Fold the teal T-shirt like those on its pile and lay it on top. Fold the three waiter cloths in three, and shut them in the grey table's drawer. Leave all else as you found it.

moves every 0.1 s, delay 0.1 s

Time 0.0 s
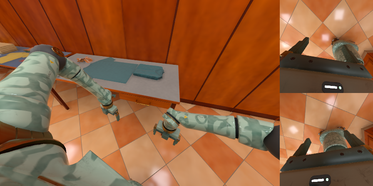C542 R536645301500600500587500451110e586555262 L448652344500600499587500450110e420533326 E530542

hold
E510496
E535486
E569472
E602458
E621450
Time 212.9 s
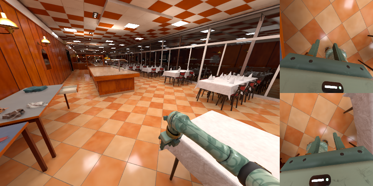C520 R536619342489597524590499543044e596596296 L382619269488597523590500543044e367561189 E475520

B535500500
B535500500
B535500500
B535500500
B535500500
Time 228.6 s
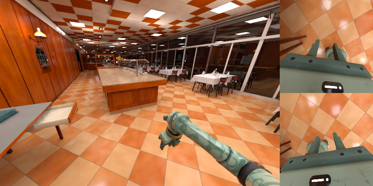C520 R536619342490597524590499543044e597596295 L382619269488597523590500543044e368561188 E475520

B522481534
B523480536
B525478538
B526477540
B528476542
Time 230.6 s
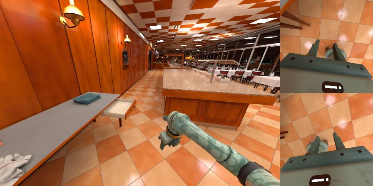C520 R536619342489597524590499543044e596596299 L382619269488597523590500543044e369561187 E475520

B536470554
B536470554
B535471553
B534471552
B533471552
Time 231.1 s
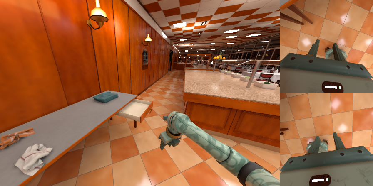C520 R536619342489597524590499543044e596596298 L382619269488597523590500543044e369560187 E475520

B533471551
B532473549
B532473548
B530474547
B529475545
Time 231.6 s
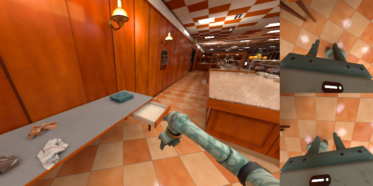C520 R536619342490597524590499543044e596596298 L382619269488597523590500543044e369561187 E475520

B528476543
B527476541
B526477540
B525479538
B523480536
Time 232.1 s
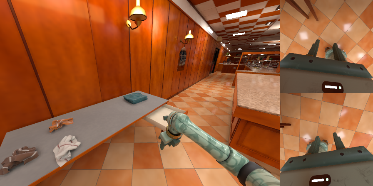C520 R536619342489597524590499543044e596596297 L382619269488597523590500543044e368560187 E475520

B521481533
B520482531
B519484528
B517485526
B515487524
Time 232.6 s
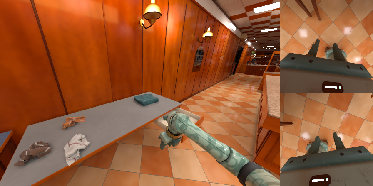C520 R536619342489597524590499543044e597596296 L382619269488597523590500543044e368560187 E475520

B513488521
B511489518
B510491516
B508493513
B507494510
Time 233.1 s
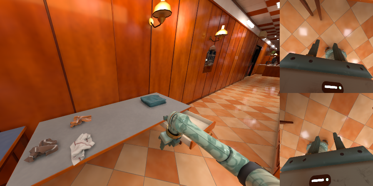C520 R535619342489597524590499543044e597596295 L382619269488597523590501543044e368560187 E475520

B505495507
B503497505
hold
hold
hold
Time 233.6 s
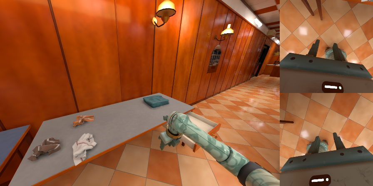C520 R536619342489597524590499543044e597596294 L382619269488597523590500543044e368560187 E475520

hold
hold
E509510
E532535
E560566
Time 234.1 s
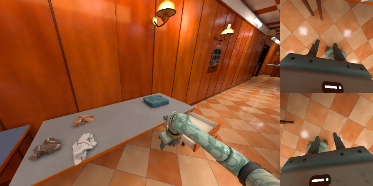C521 R537619342490597524591499541044e598596293 L383619271489597524591500542044e367560190 E476521

E581591
E586596
E571579
hold
hold
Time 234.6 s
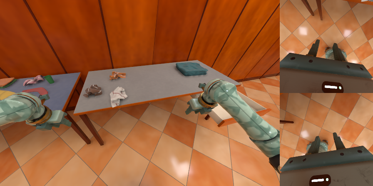C545 R579607322499597526600499505044e618584254 L410607314498597526600500505044e365548244 E497545

hold
hold
hold
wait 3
B502499501
B505498501
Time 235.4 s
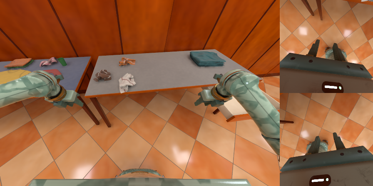C548 R584606319501597526600499500044e619583250 L414606318499597526600500500044e366547250 E500548

B508496502
B511494502
B513493503
B516492504
B519491505
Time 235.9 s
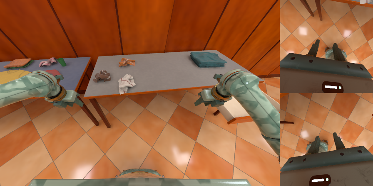C548 R584606319501597526600499500044e619583250 L414606318499597526600500500044e366547251 E500548

B521490505
B523489506
B525487506
B527486507
B529486507
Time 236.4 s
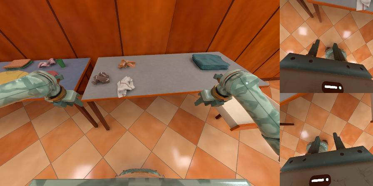C548 R584606319501597526600499500044e620583251 L414606318500597526600500500044e367547252 E500548

B530485507
B531484507
B532484508
B533484508
B533484508
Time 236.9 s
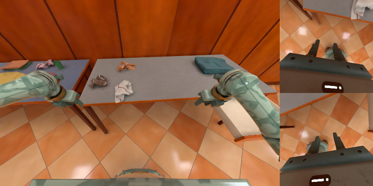C548 R584606319501597526600499500044e619583249 L414606318499597526600500500044e366547250 E500548

B533484508
B533484508
B533484508
B532484508
B531484507
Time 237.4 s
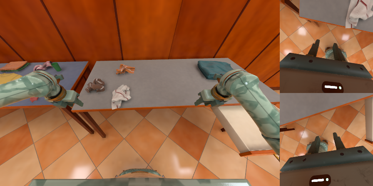C548 R584606319501597526600499500044e620583251 L414606318499597526600500500044e367547251 E500548

B529485507
B528486507
B526487507
B525488506
B523489505
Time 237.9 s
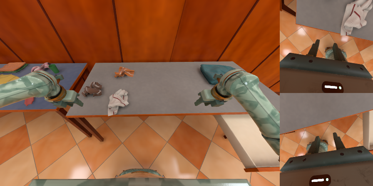C548 R584606319501597526600499500044e619583251 L414606318499597526600500500044e366547251 E500548

B521490505
B518491504
B515492504
B512493503
B510495503
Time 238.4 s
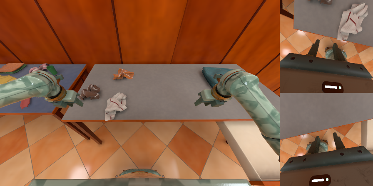C548 R584606319501597526600499500044e619583250 L414606318499597526600500500044e366547250 E500548

B507497502
B504498501
hold
hold
hold
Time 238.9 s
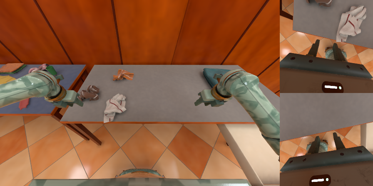C548 R584606319501597526600499500044e619583249 L414606318499597526600500500044e366547250 E500548

hold
R500499500500499500500 L501502499500502502500
R500499501500498500500 L503503497501504503500
R500499501500498500500 L505504496501505504500
R499499501500497500500 L505505496501506505500
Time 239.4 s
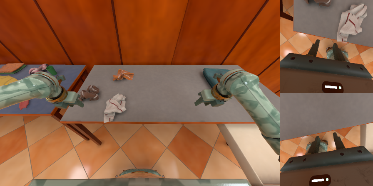C548 R584606319500597526600499502044e619583250 L415607317497596527600504496044e366548251 E500548

R499498502499497500500 L505506496501506506500
R499498502499497500503 L505506495501507506500
R499498502500496500500 L506507495501507506500
R499498502500496500500 L506507495501508507500
R499498502500496500500 L506508495501509507500
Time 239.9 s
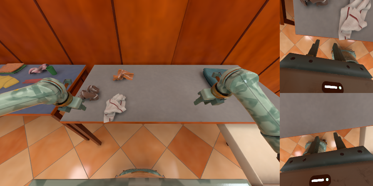C548 R583605320498597525600499509047e618583251 L417611315490595530597515483044e368550253 E500548

R499498502499495499500 L507509495501509508500
R499498502499495499500 L507509494501509508500
R499498503499495500503 L507510494501510508500
R499498503500495500500 L507511495501510509500
R499497502500495500500 L508511495502511509500
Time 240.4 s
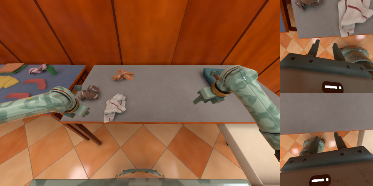C548 R582604322497597524598499518050e618582253 L421616312482592534590530467044e370554257 E500548

R498498502500495500500 L508511495502511509500
R498498503499495500500 L508511495502511510500
R498498503499494500500 L508512495501511510500
R499498503499494500500e496502505 L509513495501512510500
R499497503500494500500 L508514496502512510500
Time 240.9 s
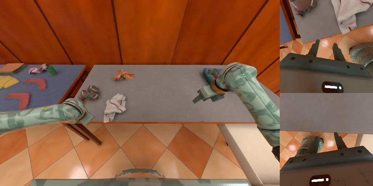C548 R582603323495597522596499527050e617582255 L425622310474587541575545451044e374561261 E500548

R498497503500495500503 L508514496502512510500
R499497503499494499500 L508514497502512510500
R499498503499494499500 L508514498502512510500
R498498503499494500500 L507514499505512508500
R498498503499495500500 L507514499508511506500
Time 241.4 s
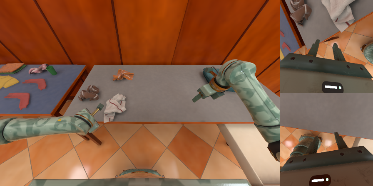C548 R581602325493598520593499537053e616581258 L429630309469580551554559440044e378568263 E500548

R498497503500494500500 L507514498509511505500
R498497503500494500503 L508515498509512505500
R499498503499494500500 L508514499510512505500
R499498503499495500500 L507514499510511505500e504508499
R499497503500495500500 L507514499509511504500
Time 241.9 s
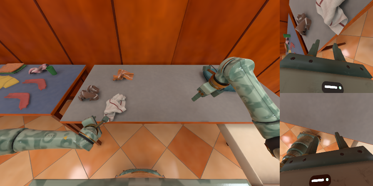C548 R580601327491598518588499547056e615581260 L433638308475567570535573442044e380574262 E500548

R499497503500495500500 L507514499508511504500
R499498503499495499500 L506514498508511504500
R498498502499495499503 L506513499508510504500
R498498502500495500500e501495504 L506513499508509504500
R499498502500495500500e502494503 L506513499507509504500
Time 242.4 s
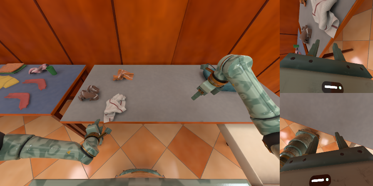C548 R579600329490598516584499555059e614579263 L436645308484555582519583448044e383578261 E500548

R500498502500496500500 L505512499507509504500
R499498502499496500500 L504511499506508503500
R498498502499496500500 L503511499506508503500
R499498502500497500500 L504510500505507503500
R500498502500497500500 L504510500505506503500
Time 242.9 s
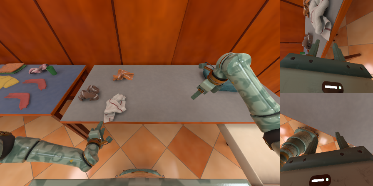C548 R579600330489598514580500561059e614578264 L438652308494544590507590456044e386581262 E500548

R500499501500497500500e502495502 L503508499505506502500
R499498501500497500500e504493502 L503508499504506502500
R499499501500498500500e503494501 L503507499503505502500
R499499501500499500500 L502504500502503501500
hold
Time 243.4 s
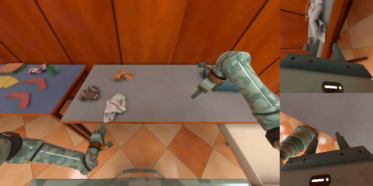C548 R579599331489598514577500564059e615576265 L440655308501538593500593462044e388584262 E500548

hold
hold
L499500503
L499500507499500500500
L499501510e502496509
L500502512498500500500
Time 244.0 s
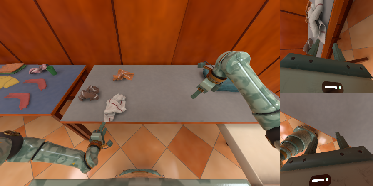C548 R579599331489598514577500564059e615576265 L439656311501538592500592462044e389583264 E500548

L500503512
L499504511498500500500
L499506509498500500500
L500507508498500500500
L500507506
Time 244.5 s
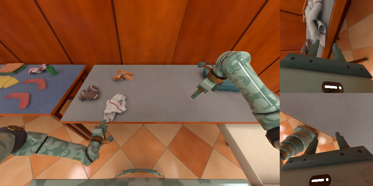C548 R579599331489598514577500564059e615575265 L439659316501542591500591458044e390582267 E500548

L500508503499500500500
L500508501
L500507501
L500504501
hold
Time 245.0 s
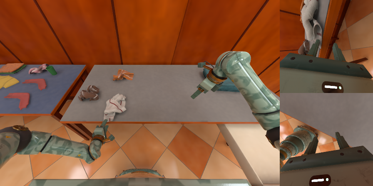C548 R579599331489598514577500564059e615575265 L439662317501542591500591458045e392583267 E500548

hold
L500502498
L500501496
L500501495
L500501494499500500495
L500500494
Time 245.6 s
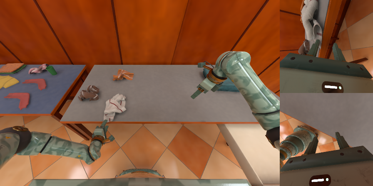C548 R579599331489598514577500564059e615575265 L439661317501541591500591459041e392584267 E500548

L500501492498500500493
L499499493
L499500493498500500491
L499498495
L499498497499500500492
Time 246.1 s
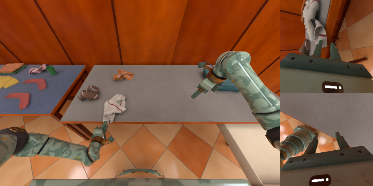C548 R579599331489598514577500564059e615575265 L439660314501542591500591458026e391583266 E500548

L500495501
L500494502500500500491
L500495502e500496504
L500495502500500500491
L500495502
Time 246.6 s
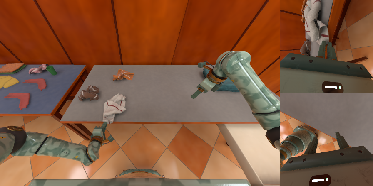C548 R579599331489598514577500564059e615575265 L439658315501542591500591458001e390581267 E500548

L500495502
L500496502
hold
hold
hold
L500499500502500500500
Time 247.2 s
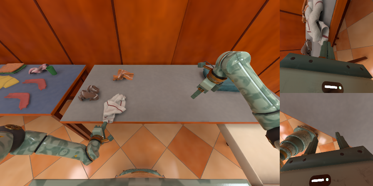C548 R579599331489598514577500564059e615575265 L439657315501543590500590457001e389581267 E500548

L500499498503500500500
L500499496503500500500
L500499494504500500500
L500499493504500500500
L500499492504500500500
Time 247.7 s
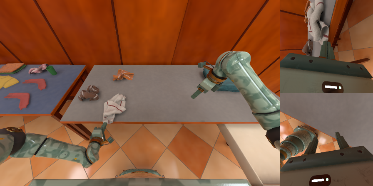C548 R579599331489598514577500564059e615575265 L439656313501538593500593462001e389583265 E500548

L500499493505500500500
L500500493505500500500
L500500494
L500500495502500500500
hold
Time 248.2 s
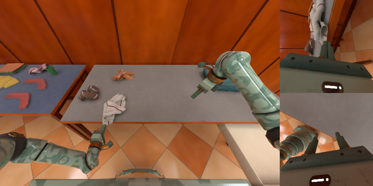C548 R579599331489598514577500564059e615575265 L439656310501532595500595468001e390586262 E500548

L500499499
hold
hold
L500503498500500500525
L500506496500500500527
L500505496
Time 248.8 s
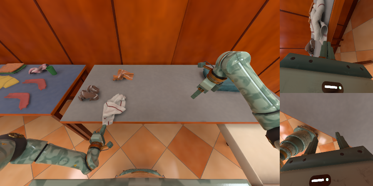C548 R579599331489598514577500564059e615575265 L439657309501531595500595469025e390587261 E500548

L500501499
L500500503
L500500506
L500500506
L500500505500500500484
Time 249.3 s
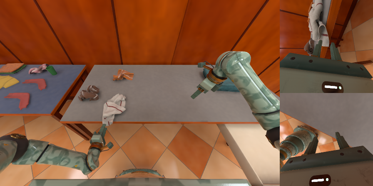C548 R579599331489598514577500564059e615575265 L439658310501531595500595469028e391587262 E500548

L500499504e502498505
L500497504500500500474
L500495503
L499496501
L500497500
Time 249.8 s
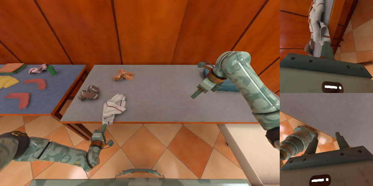C548 R579599331489598514577500564059e615575265 L439657312501531595500595469000e391585263 E500548

L500499500
hold
hold
hold
L500500493499500500510
L500500488497500500520
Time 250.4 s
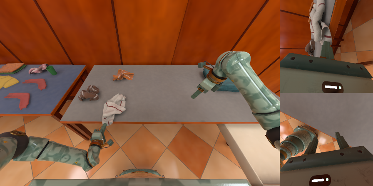C548 R579599331489598514577500564059e615575265 L439656313501531595500595469000e391585263 E500548

L500501489497500500500
L500501494497500500514
L500502498497500500500
L500502499497500500512
L500503499497500500500
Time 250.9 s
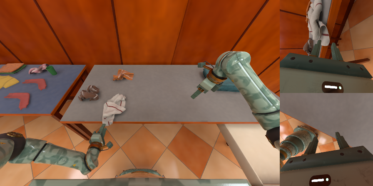C548 R579599331489598514577500564059e615575265 L439657309501537593500593463046e389585262 E500548

L499503499497500500508
L500503500
L500502500498500500500
L500501500
hold
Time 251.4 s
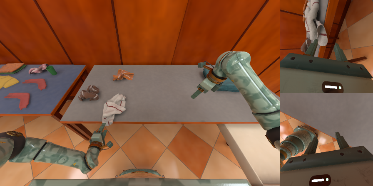C548 R579599331489598514577500564059e615575265 L439659309501541591500591459054e389584263 E500548

hold
hold
L500500503
L499500506499500500500
L499500508
L498501508498500500500e502495507
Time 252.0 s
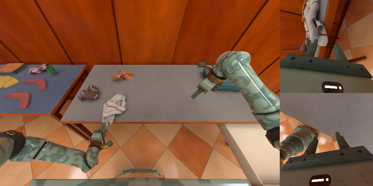C548 R579599331489598514577500564059e615575265 L439659310501542591500591458054e389583264 E500548

L499502508498500500500
L499503507498500500500
L500505505
L500507503
L500507502
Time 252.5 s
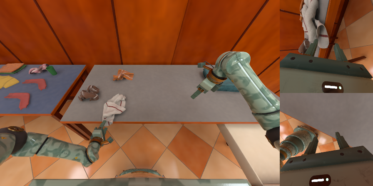C548 R579599331489598514577500564059e615576265 L438661314501544590500590456054e391583266 E500548

L500506501
L500503502
L500501503
L500501504
R500500500 L500501504
